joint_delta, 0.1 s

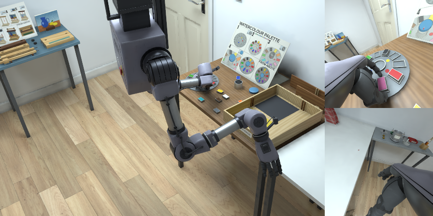R joints 1 13 107 -11 -97 96, 439 -401 128, 25 23 -94, -2 -97 -24, 96, tips 15 -12 123, 26 105 124, 5 106 125, -16 106 122, -40 102 103. L joints 3 0 81 -39 -80 112, 443 384 25, 26 4 -97, 19 -98 1, 27, tips 15 -17 124, 23 -74 126, 5 -44 65, -12 -42 58, -28 -39 53. Torso joints 634. Base. Camera -222 -1359 1307, 17 77 -61, 96 -28 -8

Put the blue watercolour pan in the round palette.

Rt500500500i500500500m500500500r500500500l500500500 L499500517501488490505t500502500i501496500m500500506r500501505l500501505
